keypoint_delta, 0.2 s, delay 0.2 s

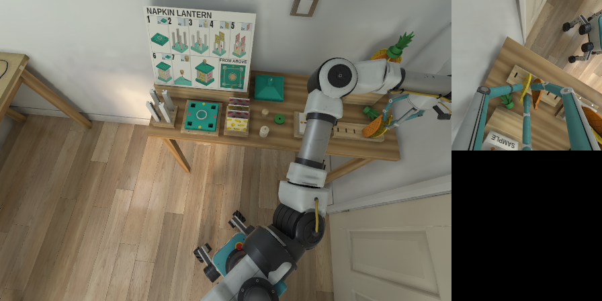R 641 755 407, -1 100 -1, -99 -1 11, 21, tips 0 -17 199, 14 8 199, -15 8 200. Base. Camera 893, 0 93 36, 100 0 0

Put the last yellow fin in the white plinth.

R499510499507500501498500502t500500500i500501500m500500500 B500500500
